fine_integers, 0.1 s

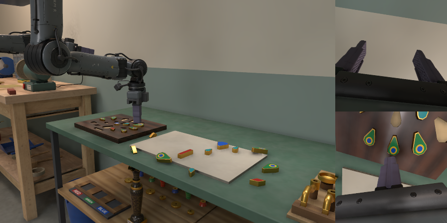R 358 -210 66, 0 0 -100, 87 50 0, 0. L 413 246 339, 98 -3 -17, 4 100 4, 94. Base. Camera -305 -985 323, 72 66 -21, 68 -74 1
35786,-20977,6557,15726,27148,-42,0,41348,24589,33948,618,17425,100,9400,0,0,0

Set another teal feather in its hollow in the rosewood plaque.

35866,-21361,6556,15132,27482,-42,2300,41354,24587,33953,621,17424,103,9400,8,-3,-2
